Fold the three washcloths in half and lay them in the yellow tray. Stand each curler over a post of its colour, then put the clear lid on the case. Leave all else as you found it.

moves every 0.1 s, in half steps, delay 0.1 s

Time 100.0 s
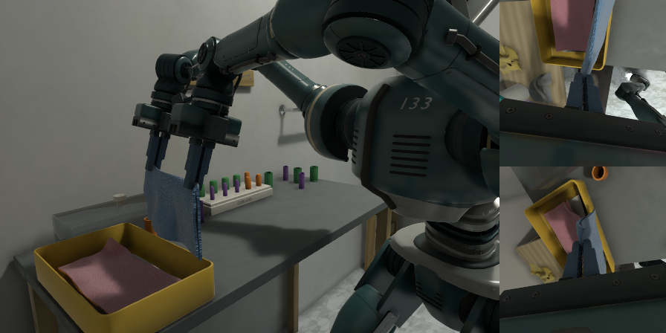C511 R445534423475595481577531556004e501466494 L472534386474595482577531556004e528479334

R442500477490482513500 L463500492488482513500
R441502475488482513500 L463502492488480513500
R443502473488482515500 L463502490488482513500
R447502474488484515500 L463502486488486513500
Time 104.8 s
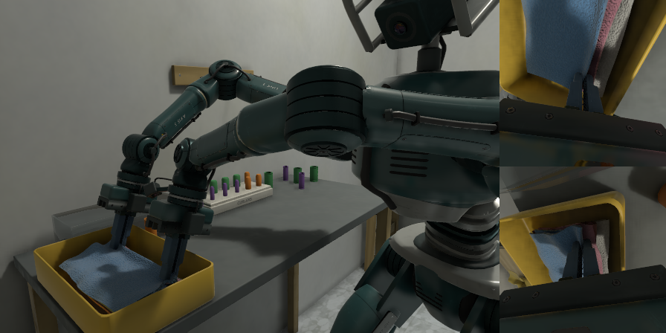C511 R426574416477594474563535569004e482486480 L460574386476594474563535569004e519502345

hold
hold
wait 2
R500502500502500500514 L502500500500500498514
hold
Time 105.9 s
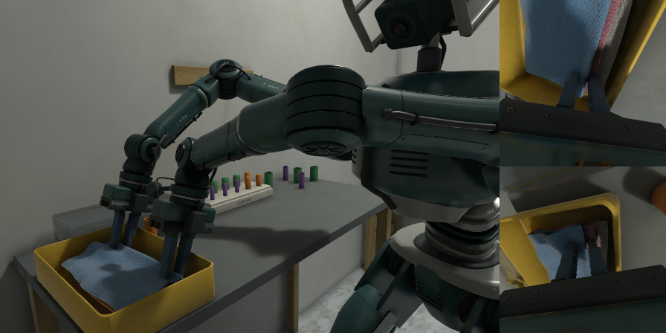C511 R427574417477594475563534570018e482485480 L461574387477594474563534569018e519502345

R504486502e503500508 L502488504504500500500
R504476504502502496500e505496509 L504478504504500498500
R504470504505500495500 L505472505505500495500
R504468504507500493500 L504470504507500493500
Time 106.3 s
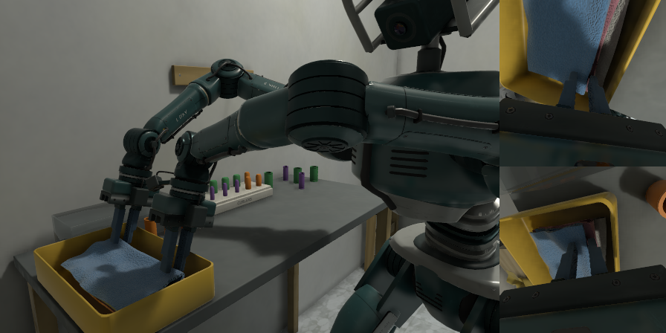C511 R428571418479595476564532570018e483485482 L461571388478595477564532570018e519501344

R504468504509500491500 L504468504509500493500
R504468502509500491500 L504468502509500493500
R504468502509500493500 L504468502509500493500
R504470504509500493500 L504468504507500491500
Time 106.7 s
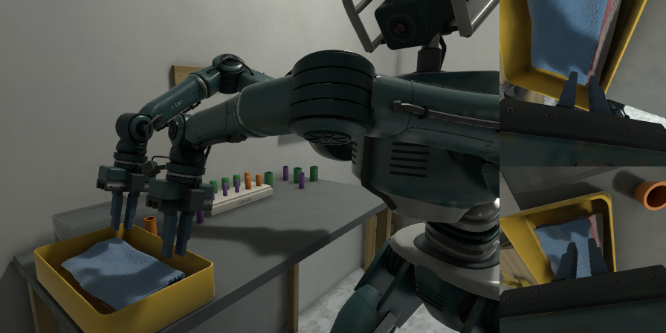C511 R429564419485597482566523572018e484482480 L462564388483597483565524572018e520499342

R505468505507500493500 L505468505507500493500
R505468505507500495500 L507470505507500495500
R508468503507500495522 L508470503507500495522
R508470503507500495500 L507468505507500493500
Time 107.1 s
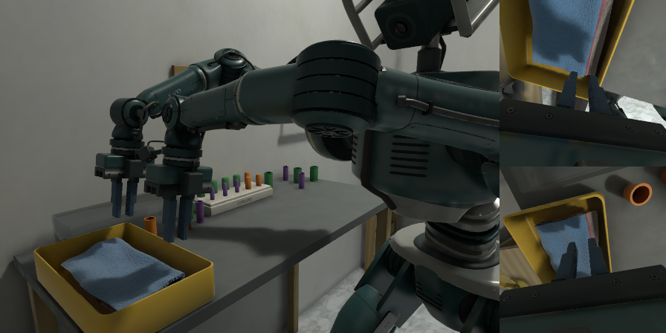C511 R430556420490599489566515573023e485478478 L464556390489599489567515573021e521496341

R509472505505500495500 L509470505505500495500
R509478505505500495500 L507478505504500496500
R506484503 L506486503
R502492500 L502492500502500498500
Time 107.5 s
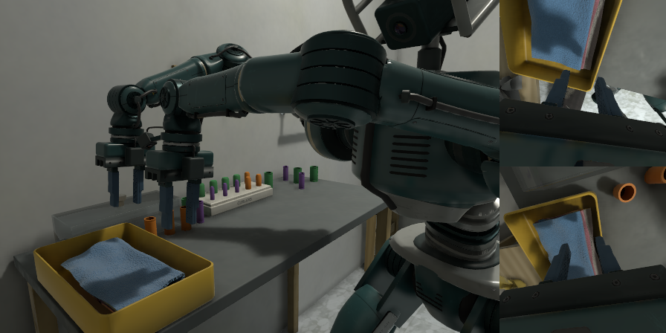C511 R432551421493599492567511574040e486476477 L465551390492599492567511573040e521495340

hold
hold
hold
R504498504502496500507 L503498494500496502507
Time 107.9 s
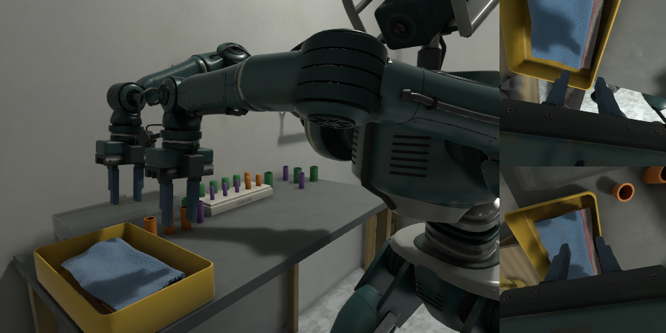C511 R432550421493599492567511574040e486475477 L465550390493599493567510574040e521494340

R509496511502492502500 L508496487502490504500e509484479
R518492518502486502500e511498529 L511492479503486508500
R523488523502480504500 L513488473503482510500
R527486527504476504500 L514486465503476512500
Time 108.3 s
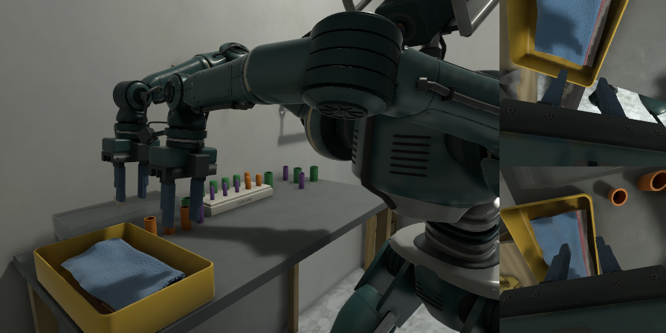C511 R435549425492599492558511580040e489475483 L468549386487599494559512580047e524490333

R531486532505472505500 L517484462504472515500
R532486534503470506500 L519486460506472515500
R532486536503472506500 L519486460506474515500
R530488534504472504500 L519486460504474515500
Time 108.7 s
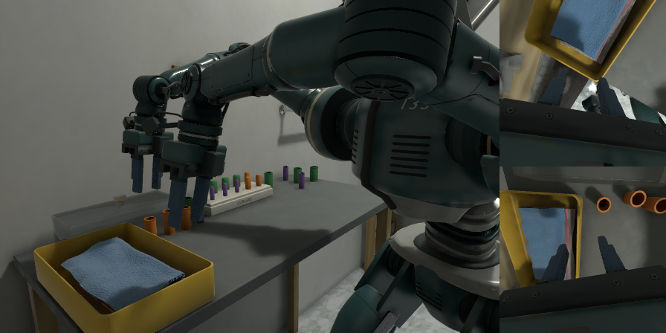C511 R441546431488599493542511590047e493474490 L471546379479597494541514590047e528487324

R530488534504472504500 L519486460504472515500
R532490536505472507500e526514549 L519490460504472515500
R532490534505470507500e526520549 L519490458504472515500
R531492532504470504500 L519490458504472515500
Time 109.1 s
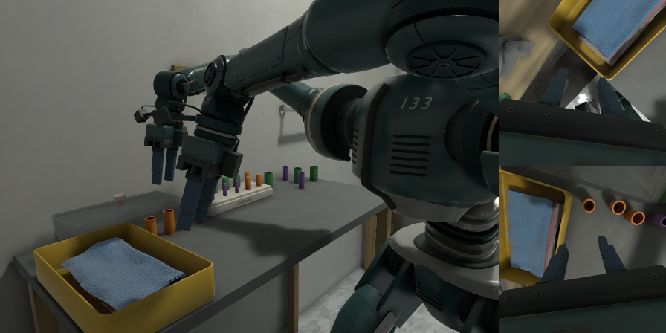C511 R449543440484599493517509598047e501476504 L475543368467594492517514598047e537482312

R532492534504472504500 L517490458504472515500
R532492534504472504500 L517492460504472515500
R532494534505472507500 L519492460504472515500
R530496534505472507500 L519492458504474515500
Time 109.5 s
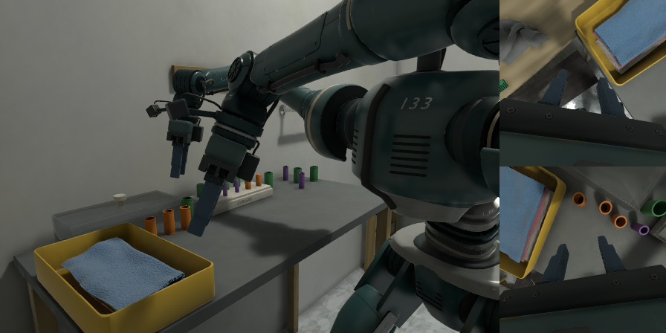C511 R456541448481598493495507600047e508483514 L479541359458590487494511599047e544480305

R532496532504472504500 L519494458504474515500
R532496532504472504500 L519496458504472515500
R532498532505472505500 L519496458504472515500
R529500530504474504500 L517496462504476515500e531494479
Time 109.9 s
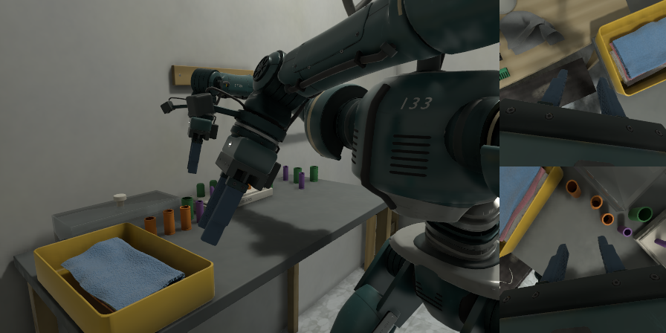C511 R462540454478597491476504597047e513492522 L483540351452586482475506597047e549480300

R523500525504478504500 L516498468505478513500
R518500518504484502500 L511498477503484508500
R513500512502488502500 L506498483502490504500
L503500490500494502500
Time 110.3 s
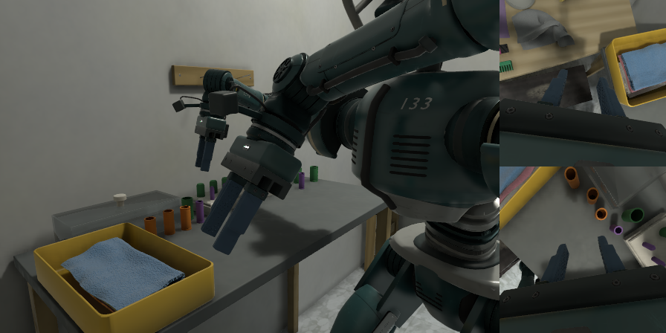C511 R467540459476597490461500592047e516508527 L486539344448582478461500592047e555479295

hold
hold
hold
B500500498
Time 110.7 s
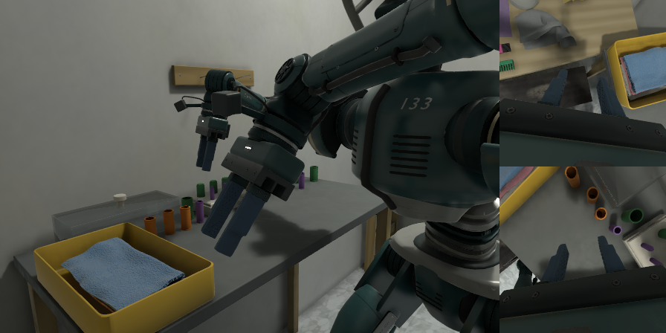C511 R467540459476597490460500592047e517511527 L486539344448582476459500591047e555479295

B500499492
B500498484
B501497475
B501497467
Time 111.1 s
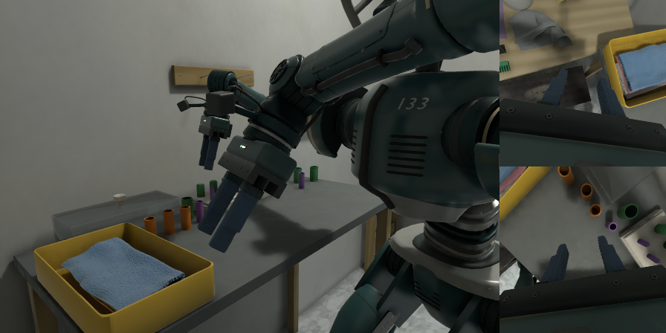C511 R469540464476597490463500593047e519511529 L484539348447582478463500593047e552479296

B501496459
B501495451
B501495445
B501494439
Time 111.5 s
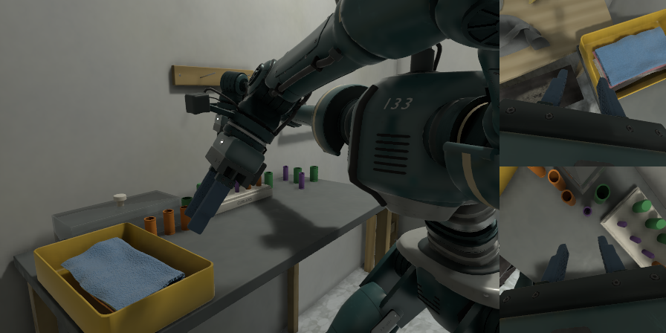C511 R476540481475597494476500597047e533511538 L475539363444582486476500597047e537479303

B501493434
B501493429
B501493425
B502492422
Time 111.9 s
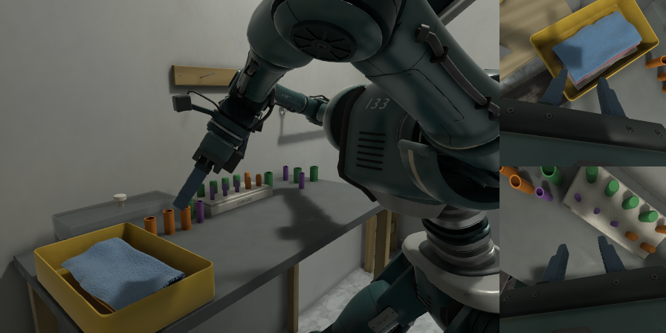C511 R495540507474597500500500600047e567511550 L466539394443582499499501600047e510479322

B502492421
B501492420
B501492419
B501492420
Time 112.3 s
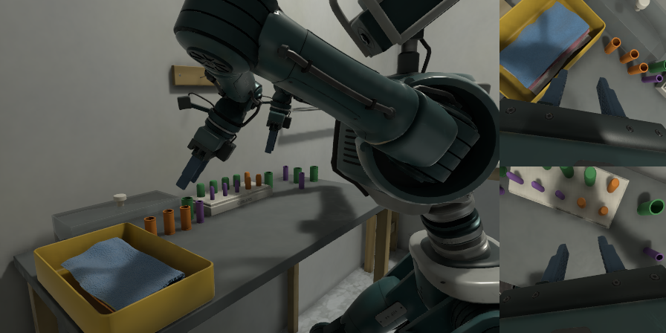C511 R520540530475597506524500597047e600511553 L464539427444582513524501597047e489479346

B501492422
B502493425
B502493428
B501493433
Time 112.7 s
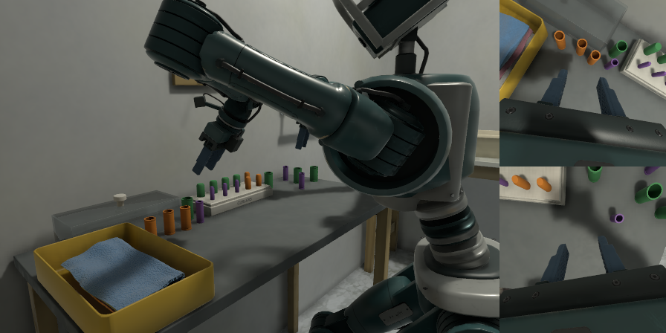C511 R548540545477597512546500589047e631511549 L469539457449582526546501589047e475479373

B501494438
B501495444
R500500500500500498500 B501495450
B501495458
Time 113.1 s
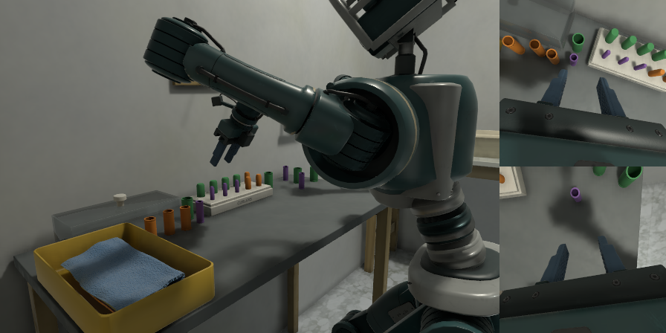C511 R568540551479597515560500580047e649511542 L477539477454582534559501581047e470479391

B501496466
B501498474
B500499482
B500499490
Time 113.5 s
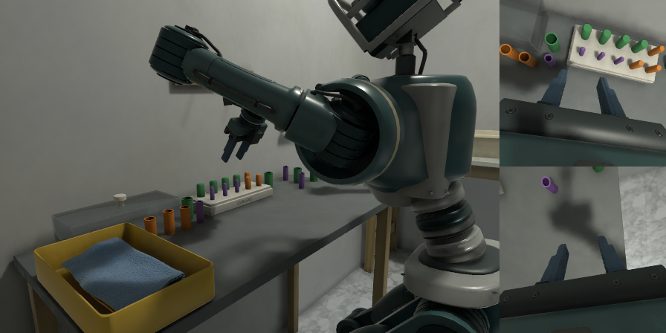C511 R582540553481597517568500574047e664511535 L484539489457582538567501574047e467479406

hold
hold
hold
hold
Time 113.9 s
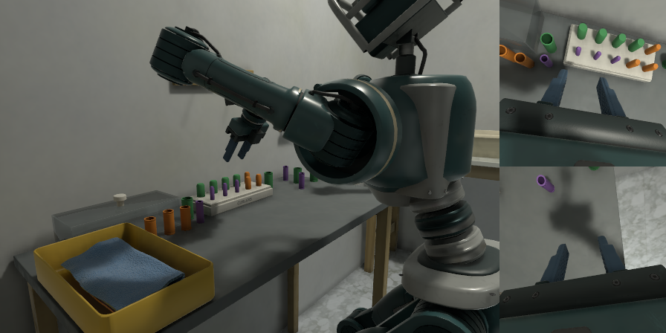C511 R583540553481597518568500573047e664510535 L484539490457582539568500574047e467479407

hold
L490502501
L476506499
L462512498
L452514498
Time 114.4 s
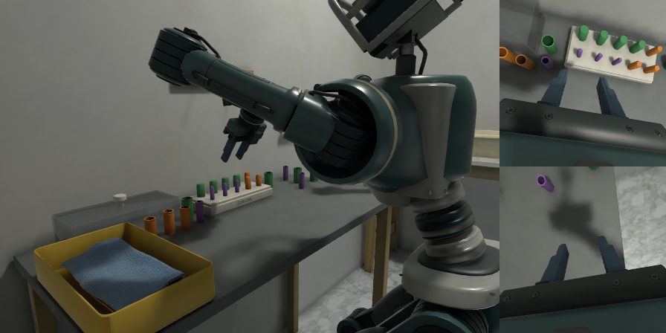C511 R583540553481597518568500573047e664510535 L482540490457582539568500574047e466480406

L446516500
L444518499
L448522498
L450520498
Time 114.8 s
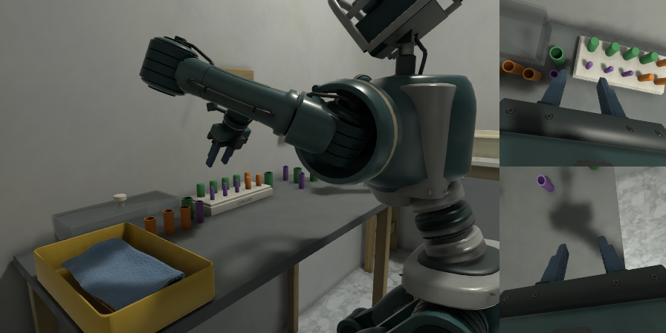C511 R583540553481597518568500573047e664510535 L470543489458582538568501574047e464485401

L454522499
L458522499
L462522500e497510494
L466524500
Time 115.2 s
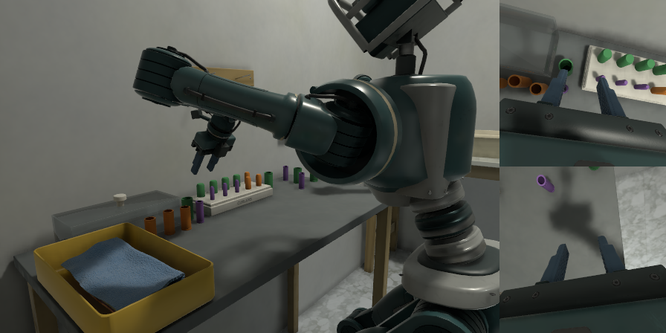C511 R583540553481597518568500573047e664510535 L459549489458582538568501574047e462490397

L470526498
L474526499
L476526499
L480528500
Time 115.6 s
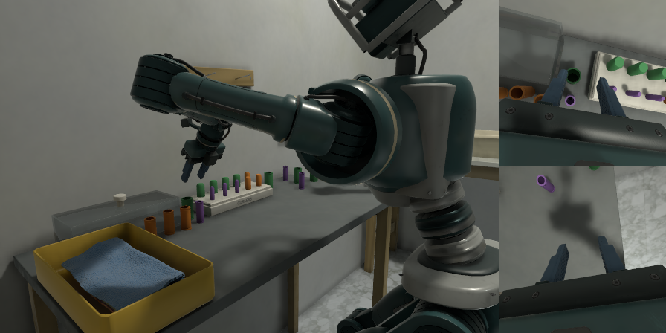C511 R583540553481597518568500573047e664510535 L453554489457582538568501574047e461492396

L484528500
L488526501502500498500
L492520499
L496514500
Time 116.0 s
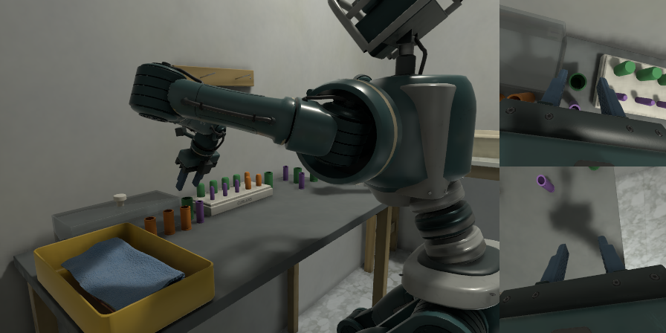C511 R583540553481597518568500573047e664510535 L449561489458582539568500574047e460496396

L498506500
hold
hold
hold
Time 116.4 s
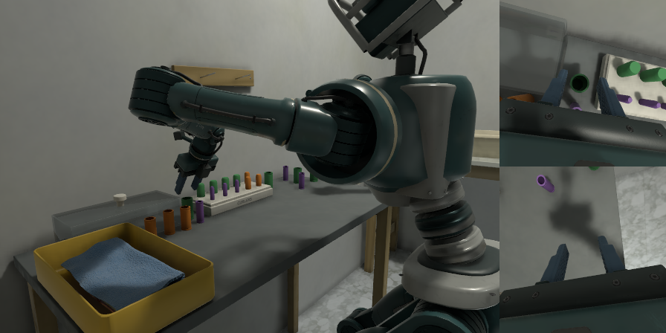C511 R583540553481597518568500573047e664510535 L448562489458582539568500574047e460497396

L500504500
L500510500
L500516500
L500520500
L500524500e499504506
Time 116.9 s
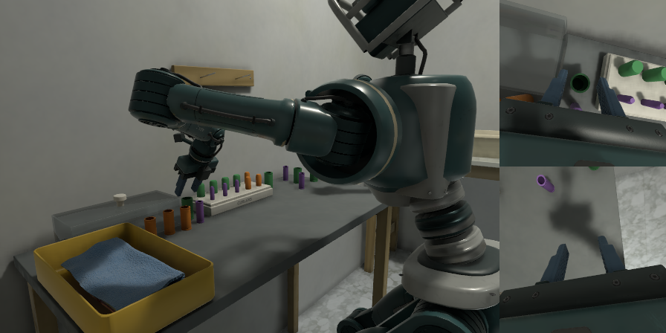C511 R583540553482597518568500573047e664510535 L448564489458582539568500574047e459498396

L500526500
L498524500
L498524498
L500518500
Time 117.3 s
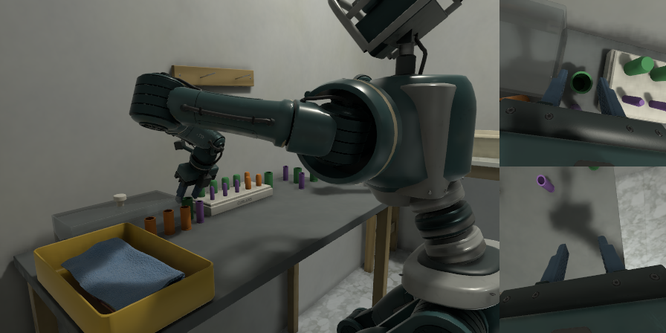C511 R583540553481597518568500573047e664510535 L448569489458582539568500574047e459499398

L500512500
L500506500
hold
hold
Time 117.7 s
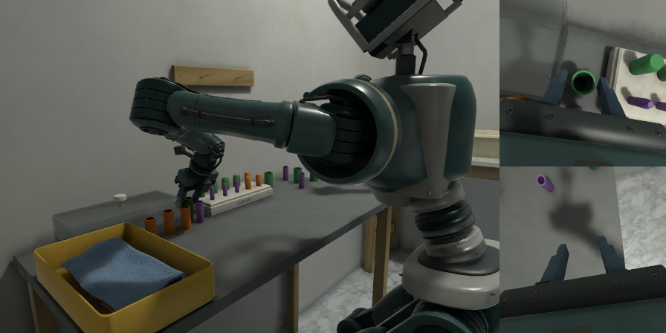C511 R583540553481597518568500573047e664510535 L448572489458582539568500574047e459501398

L500500500498498502495
hold
L500500500500500500500
L500500500500500500495
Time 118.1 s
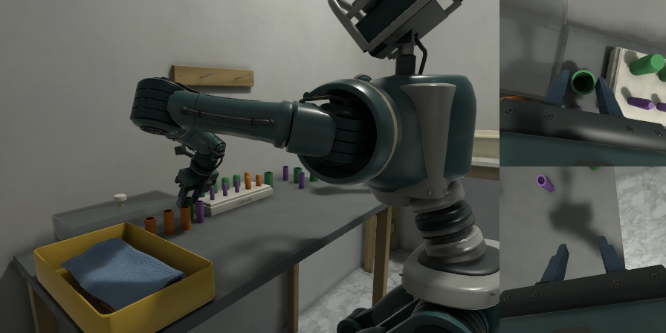C511 R583540553481597518568500573047e664510535 L448572489457582538567501574042e459501399

L500500500500500500500
L500500500500500500495
hold
L500500500500500500495
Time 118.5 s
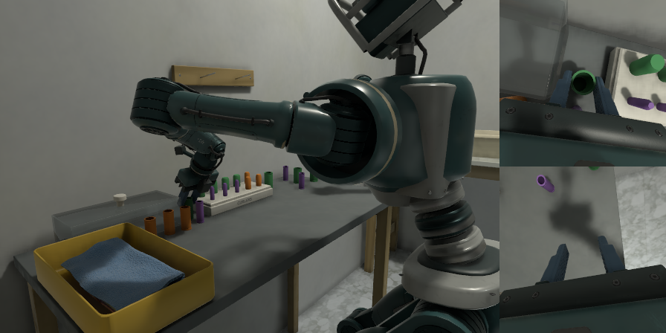C511 R583540553481597518568500573047e664510535 L448572489457582538567501574034e459501399

hold
hold
L500500500500500500505
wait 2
L500496500
L500490500
L500484500
L500480500
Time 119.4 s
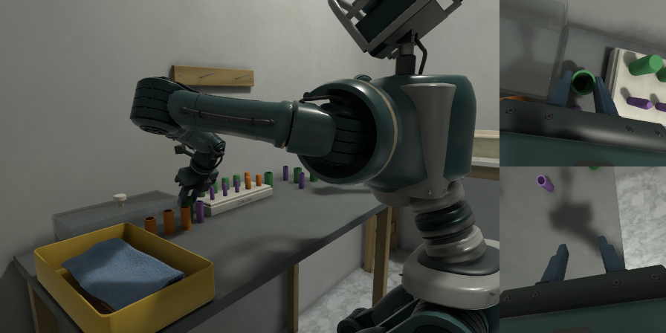C511 R583540553481597518568500573047e664510535 L448571489457582538567501574033e459501398

L500472500
L500466500
L500464502500502500500e505476495
L500464502
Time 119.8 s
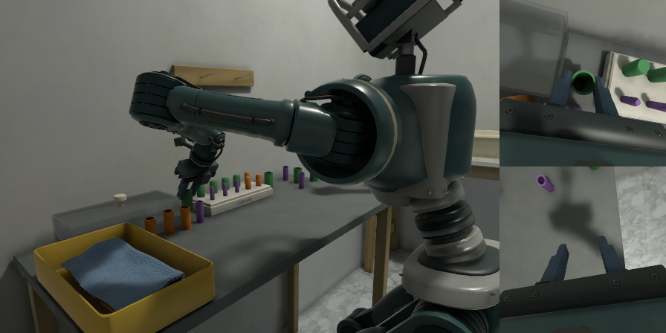C511 R583540553481597518568500573047e664510535 L448565489457582538567501574033e459498397

L500460504
L500460504
L501464506
L503466510
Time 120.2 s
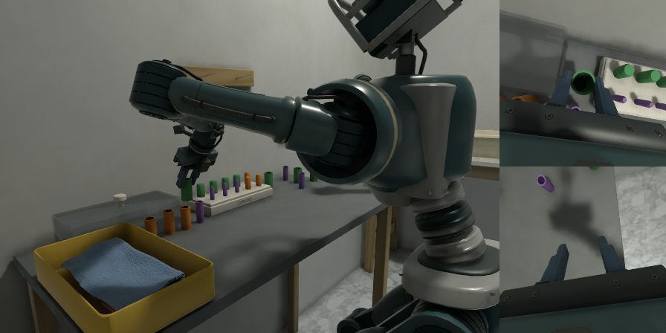C511 R583540553482597518568500573047e664510535 L448557489458582538568501574033e460494396

L506470519
L507476529
L508484533
L508494533502500500500
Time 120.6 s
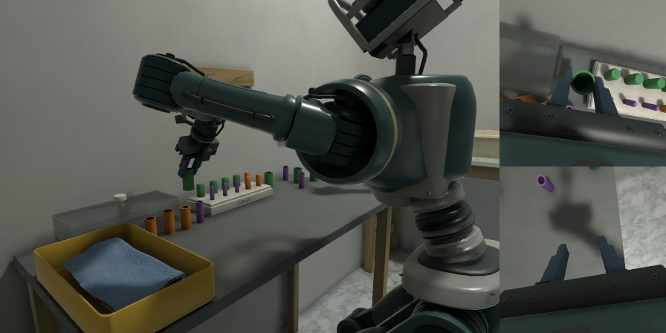C511 R583540553482597518568500573047e664510535 L449550494458582538568500574033e462491401

L510500535
L510500537
L511500540e509494539
L510500537
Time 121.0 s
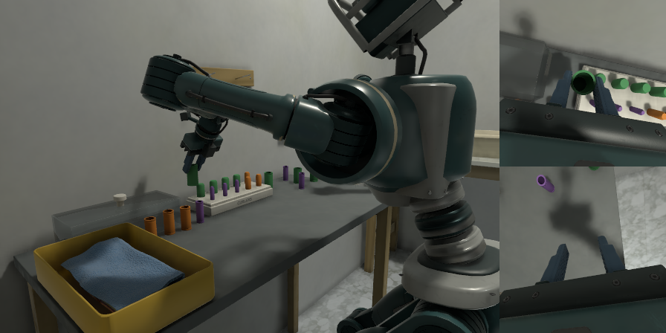C511 R583540553482597518568500573047e664510535 L452549502458582539568500574033e463490409

L508498535
L508502531
L507506525
L506510517
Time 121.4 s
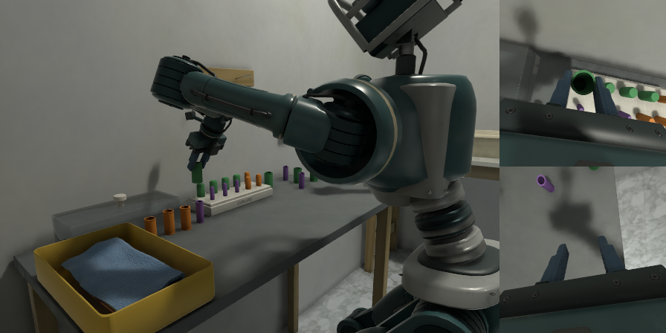C511 R583540553482597518568500573047e664510535 L453549509458582539568500574033e465490415

L503510512
L503508508
L502504504
hold
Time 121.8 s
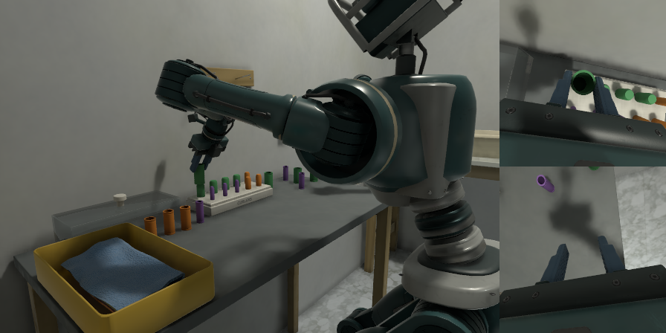C511 R583540553482597518568500573047e664510535 L454551512458582539568500574033e465492418

hold
L500502500
L500504500
L500506500
L500508500
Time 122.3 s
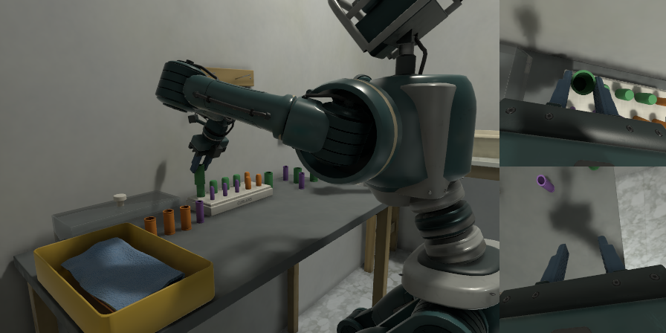C511 R583540553481597518568500573047e664510535 L454552512458582539568500574033e465492418

L500510500
L498512500
L498512500500500500500
L498510500
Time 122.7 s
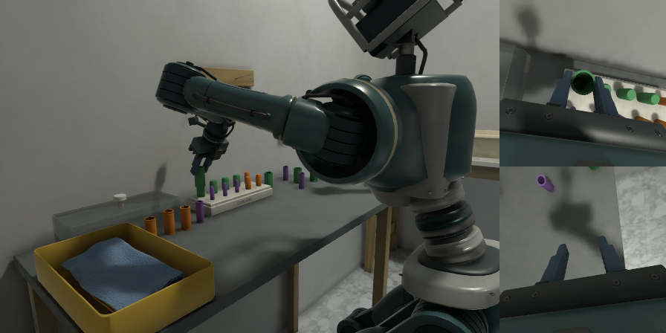C511 R583540553481597518568500573047e664510535 L454554512458582539568500574033e465493419

L500510500
L500510502500500500500
L500510502
L498510500
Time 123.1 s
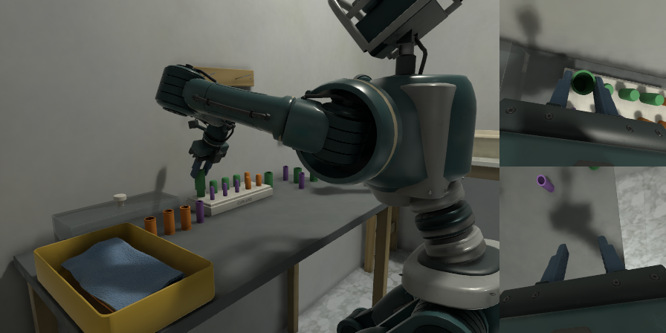C511 R583540553481597518568500573047e664510535 L454556512458582539568500574033e465494419

L498512500
L498512500
L500512500
L500512500
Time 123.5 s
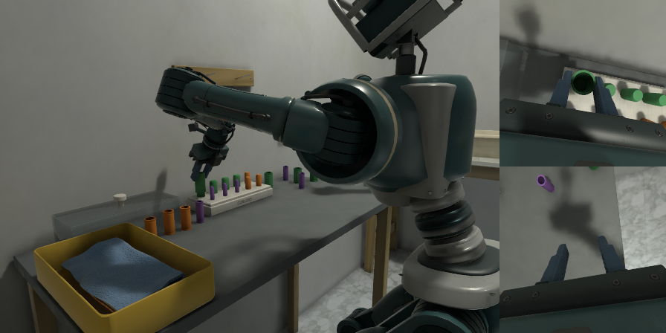C511 R583540553481597518568500573047e664510535 L454558512458582539568500573033e465495419

L500510502
L500510502
L498510500
L498512500
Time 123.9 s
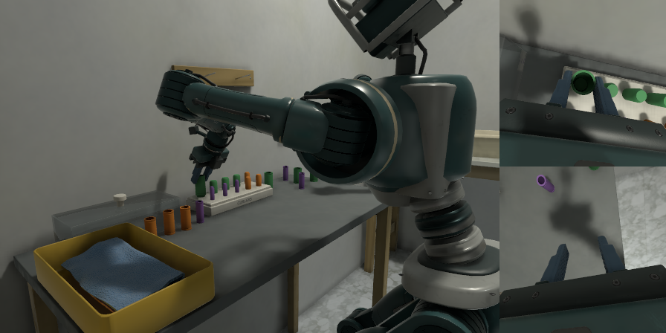C511 R583540553481597518568500573047e664510535 L454561512458582539568500574033e464497420

L498512500
L498512502
L500500500
hold
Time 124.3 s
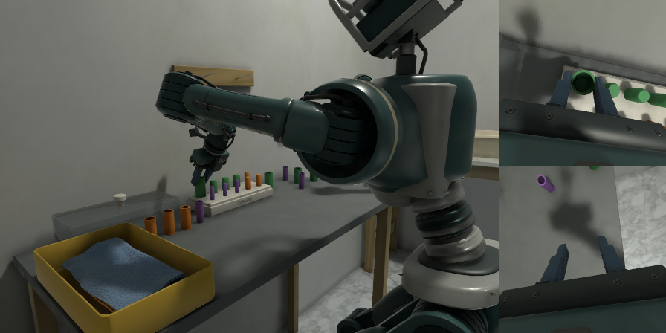C511 R583540553481597518568500573047e664510535 L454562512458582539568500574033e464497420

hold
hold
hold
hold
L498500502500500500510
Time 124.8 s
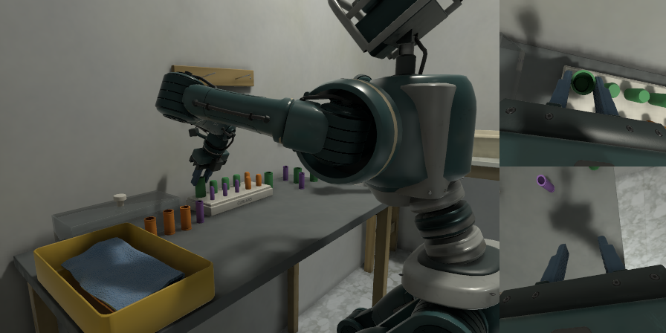C511 R583540553481597518568500573047e664510535 L454562512458582539568500574033e464497420

L498500502500500500509
hold
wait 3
L500496498
L502490498
